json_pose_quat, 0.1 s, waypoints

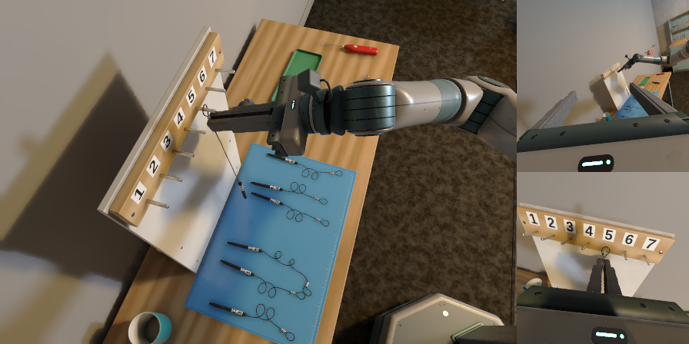R 518 -752 452, 79 -51 -34, -55 -84 0, 6. L 609 106 663, 6 -100 -7, -96 -4 -27, 128. Camera 551 -406 929, -12 -42 -90, -93 37 -5
{"right": {"position": [0.518, -0.752, 0.452], "rotation": [0.164, 0.786, -0.233, 0.548], "gripper": 0.006}, "left": {"position": [0.609, 0.106, 0.663], "rotation": [0.394, 0.458, -0.571, 0.556], "gripper": 0.128}}

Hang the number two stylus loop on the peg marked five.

{"right": {"position": [0.522, -0.754, 0.448], "rotation": [0.164, 0.786, -0.233, 0.549], "gripper": 0.000}, "left": {"position": [0.609, 0.106, 0.662]}}
